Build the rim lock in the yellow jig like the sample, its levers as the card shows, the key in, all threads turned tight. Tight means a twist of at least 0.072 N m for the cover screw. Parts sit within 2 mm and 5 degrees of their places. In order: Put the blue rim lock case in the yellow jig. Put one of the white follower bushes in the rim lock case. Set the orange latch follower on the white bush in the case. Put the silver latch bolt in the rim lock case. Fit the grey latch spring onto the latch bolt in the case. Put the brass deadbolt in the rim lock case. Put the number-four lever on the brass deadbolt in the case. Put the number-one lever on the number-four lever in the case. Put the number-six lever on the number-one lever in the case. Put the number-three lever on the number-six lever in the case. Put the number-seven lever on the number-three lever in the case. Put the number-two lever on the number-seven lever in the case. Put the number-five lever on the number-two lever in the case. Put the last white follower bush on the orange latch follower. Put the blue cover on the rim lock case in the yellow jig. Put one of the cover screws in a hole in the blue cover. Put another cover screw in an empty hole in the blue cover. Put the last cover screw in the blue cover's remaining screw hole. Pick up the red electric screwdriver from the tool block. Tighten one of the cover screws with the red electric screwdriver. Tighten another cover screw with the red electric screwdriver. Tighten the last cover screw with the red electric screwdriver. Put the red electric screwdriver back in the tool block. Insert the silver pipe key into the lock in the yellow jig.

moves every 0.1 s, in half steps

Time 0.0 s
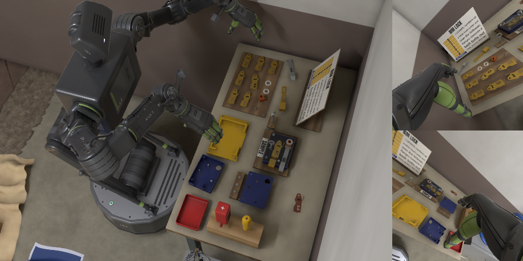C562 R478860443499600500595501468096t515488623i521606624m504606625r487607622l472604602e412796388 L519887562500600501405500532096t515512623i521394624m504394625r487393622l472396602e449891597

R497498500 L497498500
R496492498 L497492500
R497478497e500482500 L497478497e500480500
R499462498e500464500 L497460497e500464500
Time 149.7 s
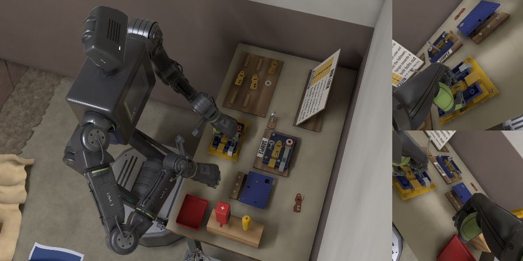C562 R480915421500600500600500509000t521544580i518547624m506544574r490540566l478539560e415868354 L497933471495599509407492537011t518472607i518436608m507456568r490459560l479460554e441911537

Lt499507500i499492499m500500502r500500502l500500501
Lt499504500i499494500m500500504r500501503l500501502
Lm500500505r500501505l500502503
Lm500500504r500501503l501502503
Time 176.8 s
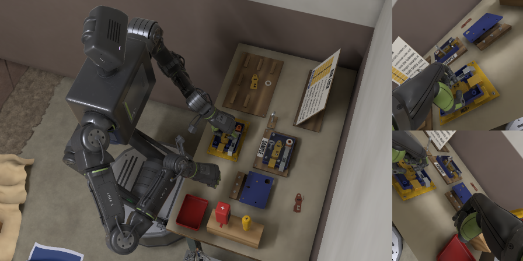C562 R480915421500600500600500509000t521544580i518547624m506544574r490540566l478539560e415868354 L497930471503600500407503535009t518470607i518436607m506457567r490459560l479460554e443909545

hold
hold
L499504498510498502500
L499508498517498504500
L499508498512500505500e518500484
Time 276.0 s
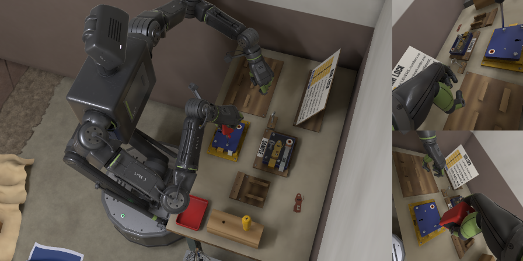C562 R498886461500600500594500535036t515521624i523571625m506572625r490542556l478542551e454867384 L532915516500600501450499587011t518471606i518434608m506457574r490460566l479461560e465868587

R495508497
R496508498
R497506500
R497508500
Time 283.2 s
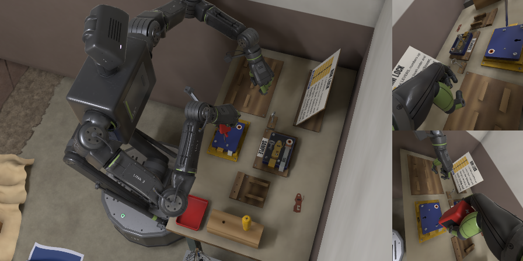C562 R495884462500600501589500545035t521520624i523572626m506570625r490543556l478542551e453866383 L532915516500600501450499587011t518471606i518434608m506457574r490460566l479461560e465868587

R451490514500522503500
R461504510500516503500t498536488i499481494
R478512506501508502500
R490508501
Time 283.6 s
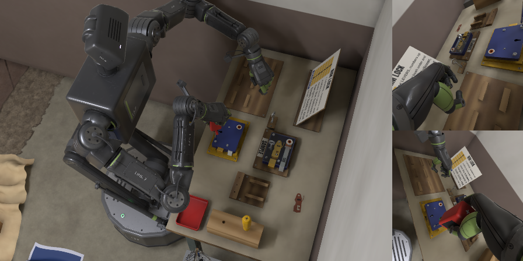C562 R488885464498600501594501535035t518520624i523572625m506571625r490543556l478542551e454868386 L532915516500600501450499587011t518471606i518434608m506457574r490460566l479461560e465868587

hold
R497498500500500500500
hold
Rt501536487i498482495
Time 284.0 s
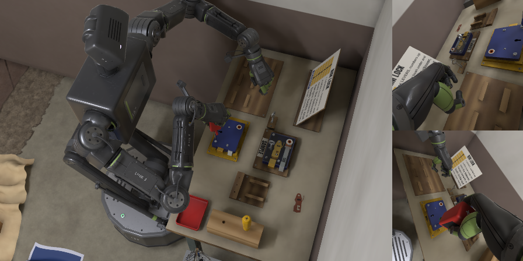C562 R487886464498600502594501534035t517520625i523571625m506571625r490543556l478542551e454868386 L532915516500600501450499587011t518471606i518434608m506457574r490460566l479461560e465868587

R496500495
R496506493
R498508494
R497508497
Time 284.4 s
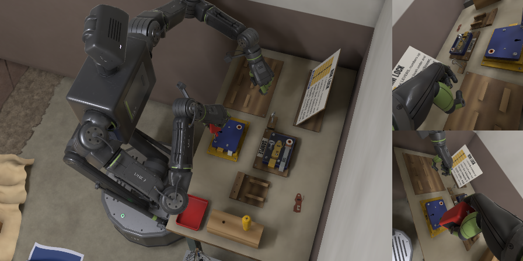C562 R487887464498600502594501534035t516520624i523571625m506571625r490543556l478542551e453869385 L532915516500600501450499587011t518471606i518434608m506457574r490460566l479461560e465868587

R497508500500502500500
R497508500
hold
R497508497
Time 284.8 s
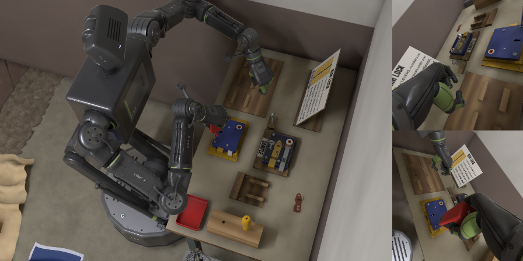C562 R487888464498600502594501533035t514520624i523571625m506571625r490543556l478542551e452870385 L532915516500600501450499587011t518471606i518434608m506457574r490460566l479461560e465868587

hold
hold
R496506498
hold
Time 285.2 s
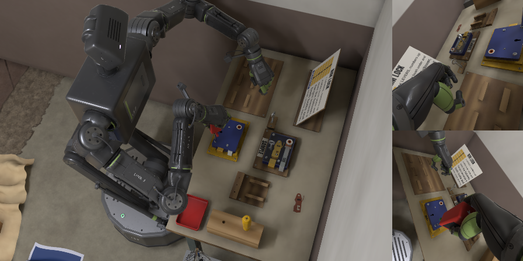C562 R487888464498600502594501533035t514521624i523571625m506572625r490543556l478542551e452870385 L532915516500600501450499587011t518471606i518434608m506457574r490460566l479461560e465868587

hold
hold
R496506498498502501500
hold
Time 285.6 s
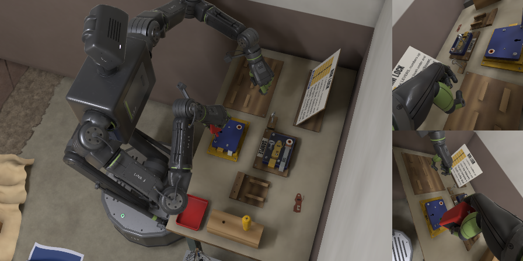C562 R487888464498600502594501533035t514521624i523571625m506572625r490543556l478542551e453870385 L532915516500600501450499587011t518471606i518434608m506457574r490460566l479461560e465868587

hold
hold
R497508497
hold
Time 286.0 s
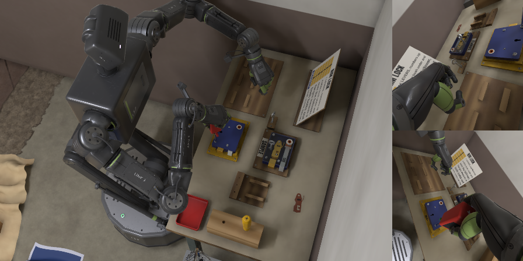C562 R487888464498600502595501533035t514521624i523571625m506572625r490543556l478542551e453870385 L532915516500600501450499587011t518471606i518434608m506457574r490460566l479461560e465868587

R496506498
hold
R496506498500502500500
hold
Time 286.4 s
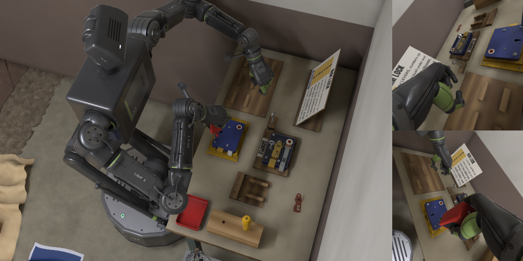C562 R487888464498600502595501532035t514521624i523571625m506572625r490543556l478542551e453870385 L532915516500600501450499587011t518471606i518434608m506457574r490460566l479461560e465868587

hold
R496508498
hold
hold
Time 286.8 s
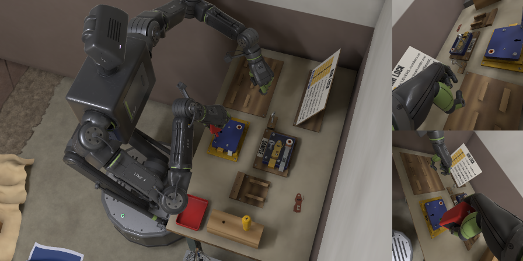C562 R487888464499600502595501532035t514521624i523571625m506572625r490543556l478542551e452870385 L532915516500600501450499587011t518471606i518434608m506457574r490460566l479461560e465868587

R497506497
hold
hold
R496506498
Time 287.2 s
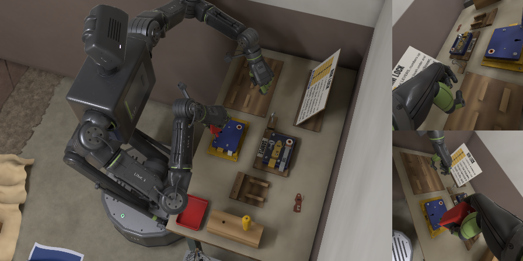C562 R487888464498600502595501532035t514521624i523571625m506572625r490543556l478542551e452870385 L532915516500600501450499587011t518471606i518434608m506457574r490460566l479461560e465868587

hold
R496508498498502501500
hold
R496506498
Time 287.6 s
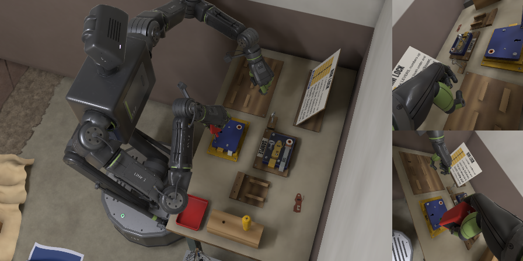C562 R487888464498600502595501531035t514521624i523571625m506572625r490543556l478542551e453870386 L532915516500600501450499587011t518471606i518434608m506457574r490460566l479461560e465868587

hold
hold
hold
R496508498
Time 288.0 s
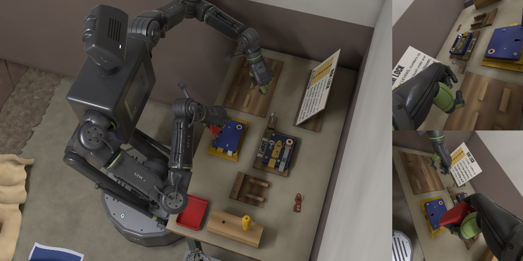C562 R487889464498600501595501531035t514521624i523571625m506572625r490543556l478542551e453870386 L532915516500600501450499587011t518471606i518434608m506457574r490460566l479461560e465868587

R496508498500502500500
hold
R497506497
hold
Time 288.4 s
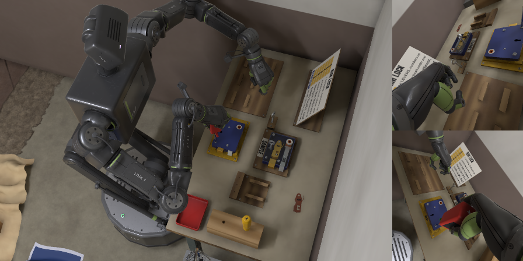C562 R487889464499600502595501530035t514521624i523571625m506572625r490543556l478542551e453870386 L532915516500600501450499587011t518471606i518434608m506457574r490460566l479461560e465868587

hold
R496506498
R496508498
hold
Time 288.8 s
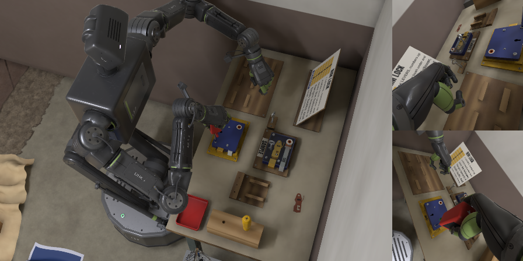C562 R487889464499600502595501530035t514521624i523571625m506572625r490543556l478542551e452870386 L532915516500600501450499587011t518471606i518434608m506457574r490460566l479461560e465868587

hold
hold
hold
R496506498500502500500
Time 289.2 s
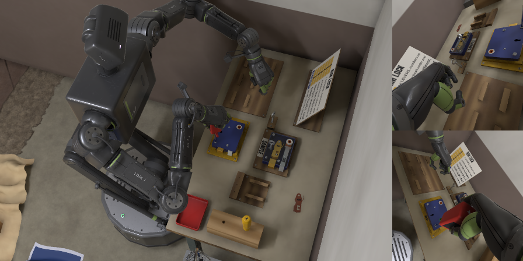C562 R487889464499600502595501530035t514521624i523571625m506572625r490543556l478542551e452871386 L532915516500600501450499587011t518471606i518434608m506457574r490460566l479461560e465868587

Rt505536488m499482493
R496506498
R496508498
hold
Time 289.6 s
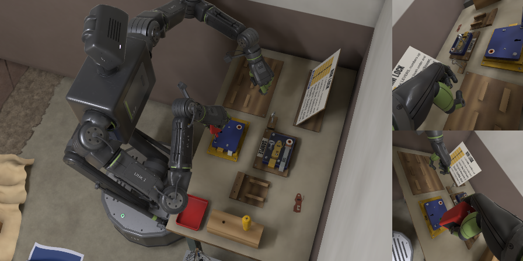C562 R487889464499600502596500530035t515520624i523571625m506571625r490543556l478542551e452871386 L532915516500600501450499587011t518471606i518434608m506457574r490460566l479461560e465868587

hold
R497506497498502501500
hold
R499496498502500499500t510536488
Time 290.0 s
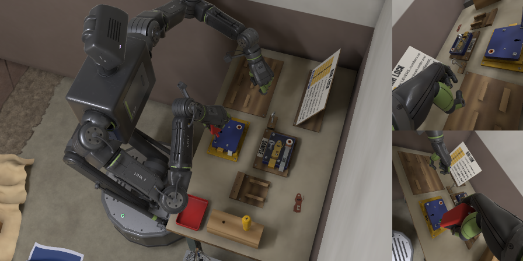C562 R487889464499600502595501530035t509520624i524569625m507572625r490543556l478542551e453871386 L532915516500600501450499587011t518471606i518434608m506457574r490460566l479461560e465868587

hold
Rt514537488i498486496
Rt516537487
hold
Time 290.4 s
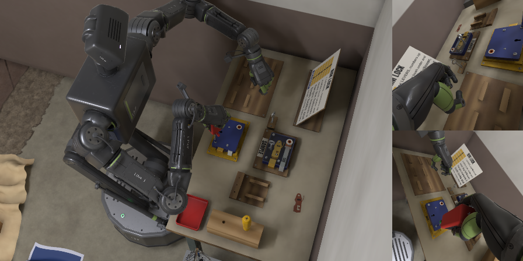C562 R487889464499600503595500532035t507520624i524568625m508572625r489544556l478542551e452871385 L532915516500600501450499587011t518471606i518434608m506457574r490460566l479461560e465868587

R500498497497496500500t517537487i497486496
R502498499497482500500
R500496500500474500500
R500496500500474500500i498482495
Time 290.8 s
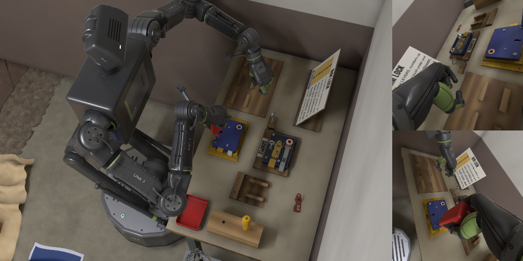C562 R488889464498600502590501543036t517520624i523571626m506571625r490543556l478542551e451870383 L532915516500600501450499587011t518471606i518434608m506457574r490460566l479461560e465868587

R500496500500478500500t506536487
R498492501502482499500
R498486501502490499500
R498478501500496500500t500536487m500485493
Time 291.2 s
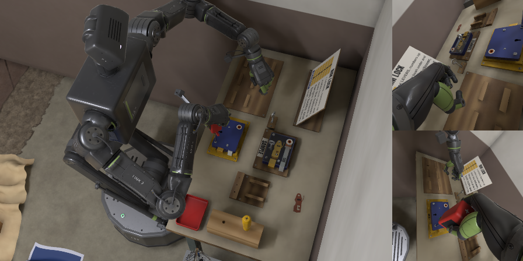C562 R488888464498600502583501555035t521520624i523571626m506570625r490543556l478542551e451869381 L532915516500600501450499587011t518471606i518434608m506457574r490460566l479461560e465868587

R502474511500500500500
R511474533500504500500
R520476557500506500500t499536487m499485494
R528482574498506501500
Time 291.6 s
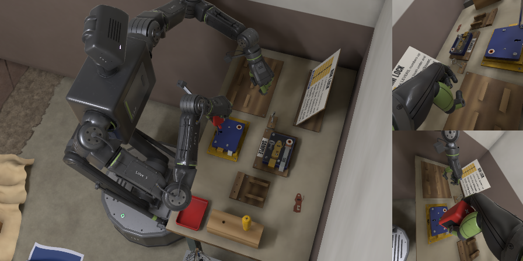C562 R491883471498600501584501554035t520520624i523571626m507570625r490543556l478542551e457866389 L532915516500600502450499587011t518471606i518434608m506457574r490460566l479461560e465868587

R527490577498508501500
R524498567499508498500
R517508546t500536487e518490545
R508514525500502500500e510490521
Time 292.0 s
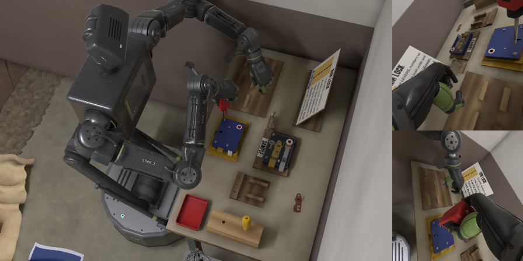C562 R496884486497600500587503550035t518520624i523571626m506571625r490543556l478542551e464863403 L532915517500600501450499587011t518471606i518434608m506457574r490460566l479461560e465868587

R502512509e505492506
hold
R497498500t500536488
hold
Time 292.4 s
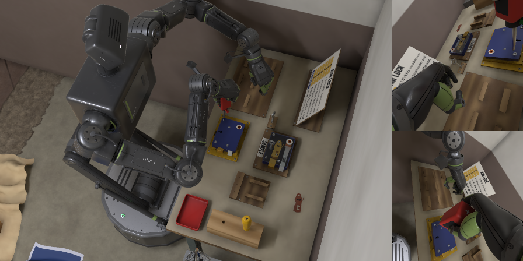C562 R497886487497600500587503549035t516521624i523571626m506571625r490543556l478542551e464862404 L532915516500600501450499587011t518471606i518434608m506457574r490460566l479461560e465868587

hold
R496498498506498500500
R496498498508498501500
R497496497506498500500
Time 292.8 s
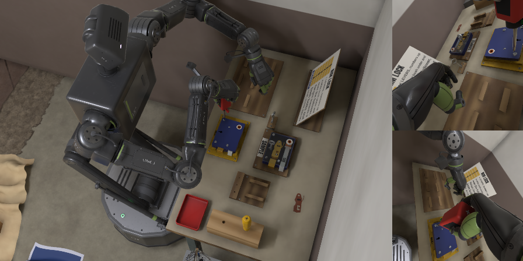C562 R497886488496600503587502550036t514520624i523571626m506571625r490543556l478542551e463863403 L532915516500600501450499587011t518471606i518434608m506457574r490460566l479461560e465868587

hold
hold
R497496500
hold
R494502502
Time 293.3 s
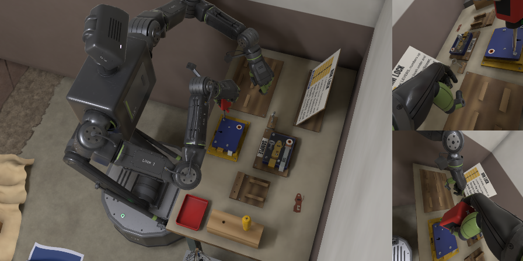C562 R497886488496600504586501550036t514520624i523571626m506571625r490543556l478542551e463864403 L532915516500600501450499587011t518471606i518434608m506457574r490460566l479461560e465868587

R494506505
R495506504
R497506500
R496508498500502500500
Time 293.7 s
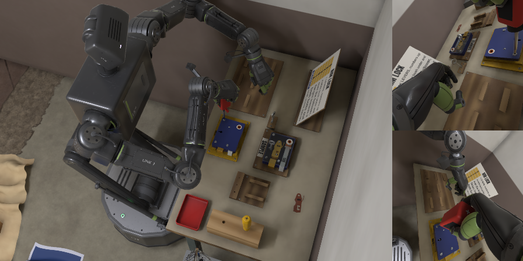C562 R497888489497600504586501550035t514520624i523571626m506572625r490543556l478542551e463865403 L532915516500600501450499587011t518471606i518434608m506457574r490460566l479461560e465868587

R497510497
Rt505536488m500483494
hold
hold
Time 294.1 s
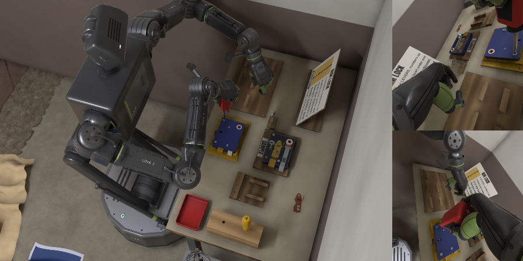C562 R497888489497600504587501550035t513521624i523571626m507572625r490543556l478542551e463865403 L532915516500600501450499587011t518471606i518434608m506457574r490460566l479461560e465868587

hold
hold
hold
hold
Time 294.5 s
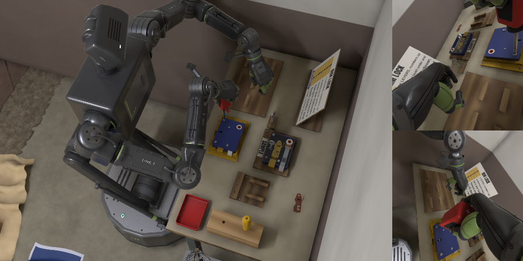C562 R497888489497600504587501550035t514521624i523571626m507572625r490543556l478542551e463865403 L532915516500600501450499587011t518471606i518434608m506457574r490460566l479461560e465868587

R495508497500502500500
hold
hold
hold
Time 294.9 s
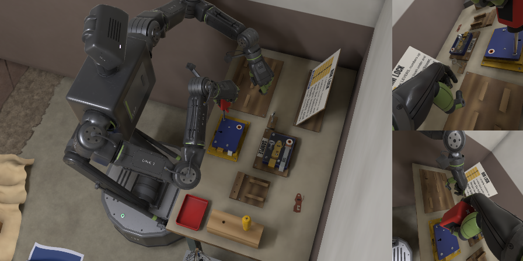C562 R497888489497600504587501549035t514521624i523571626m507572625r490543556l478542551e463865403 L532915516500600501450499587011t518471606i518434608m506457574r490460566l479461560e465868587

hold
Rt506536488
R497508497
hold
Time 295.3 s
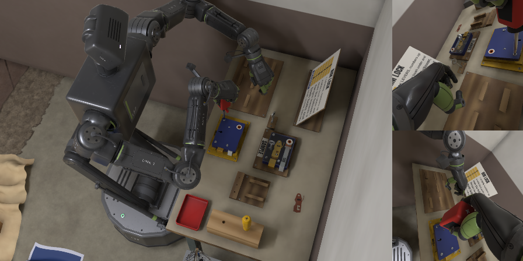C562 R497888489497600504587501549035t515520624i523571626m507572625r490543556l478542551e463865403 L532915516500600501450499587011t518471606i518434608m506457574r490460566l479461560e465868587

R496508498
hold
hold
R497508497500502500500
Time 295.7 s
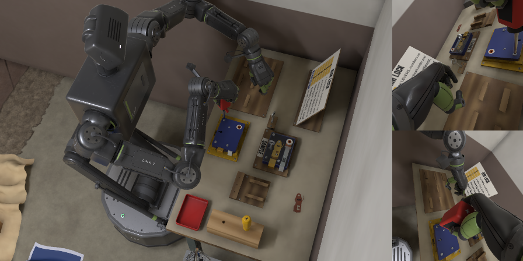C562 R497888489497600504587501549035t515520624i523571626m507572625r490543556l478542551e463865403 L532915516500600501450499587011t518471606i518434608m506457574r490460566l479461560e465868587

hold
hold
R496508498
hold
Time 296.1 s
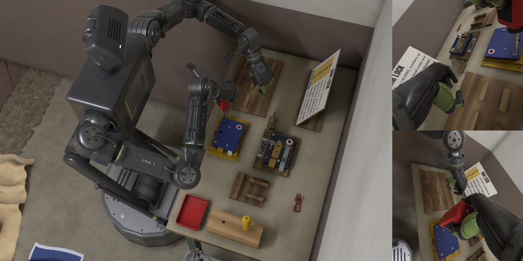C562 R497888489497600504587501549035t515520624i523571626m507572625r490543556l478542551e463865403 L532915516500600501450499587011t518471606i518434608m506457574r490460566l479461560e465868587

hold
hold
hold
R496508495500502500500
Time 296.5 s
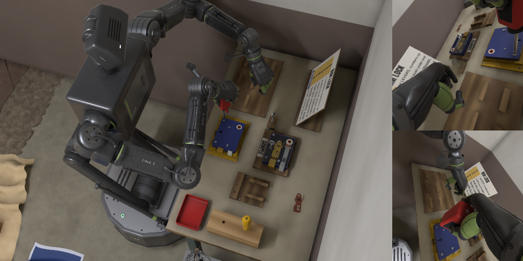C562 R497888489497600504587501548035t515520624i523571626m507572625r490543556l478542551e463865403 L532915516500600501450499587011t518471606i518434608m506457574r490460566l479461560e465868587

hold
hold
R496508498
hold
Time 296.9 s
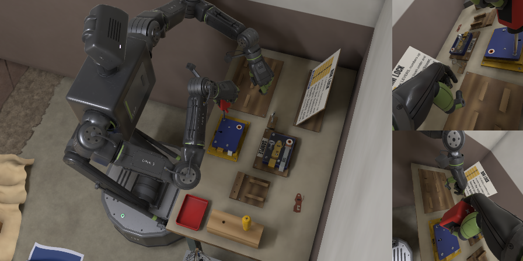C562 R497888489497600504588500548035t515520624i523571626m507572625r490543556l478542551e463865403 L532915516500600501450499587011t518471606i518434608m506457574r490460566l479461560e465868587

hold
hold
R497508497498502501500
hold
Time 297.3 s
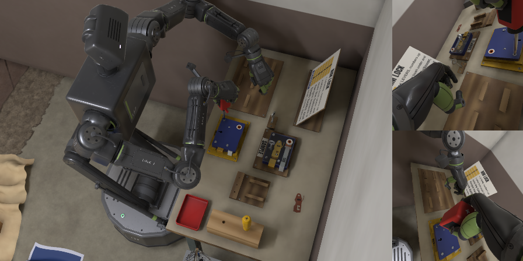C562 R497888489497600504588501547035t515520624i523571626m507572625r490543556l478542551e463865404 L532915516500600501450499587011t518471606i518434608m506457574r490460566l479461560e465868587

hold
R496508498
hold
hold
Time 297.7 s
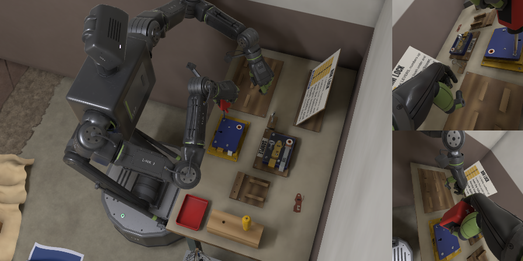C562 R497889489497600504588501547035t515520624i523571626m507572625r490543556l478542551e463865404 L532915516500600501450499587011t518471606i518434608m506457574r490460566l479461560e465868587

hold
hold
hold
R497508497501502502500
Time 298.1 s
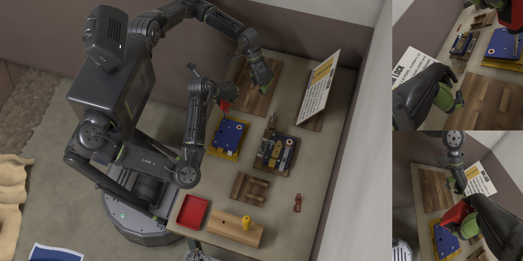C562 R497889489497600504588501547035t515520624i523571626m507572625r490543556l478542551e463865404 L532915516500600501450499587011t518471606i518434608m506457574r490460566l479461560e465868587

hold
hold
R496508498
hold
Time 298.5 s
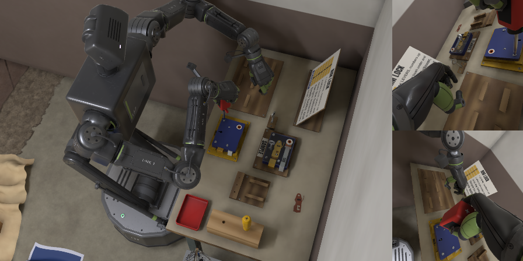C562 R497889489496600505589501547035t515520624i523571626m507572625r490543556l478542551e463866404 L532915516500600501450499587011t518471606i518434608m506457574r490460566l479461560e465868587

hold
hold
R496508495
R496508495500502500500
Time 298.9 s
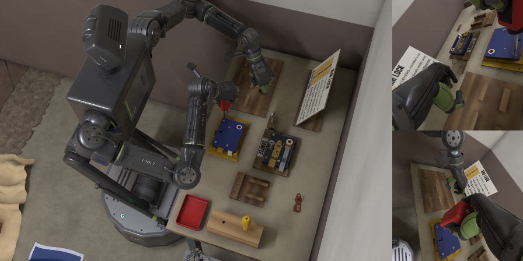C562 R497889489496600505588501547035t514521624i524571626m507572625r490543556l478542551e463866404 L532915516500600501450499587011t518471606i518434608m506457574r490460566l479461560e465868587

hold
R499496498500500500500
Rt509536488i498482494m498482494
hold
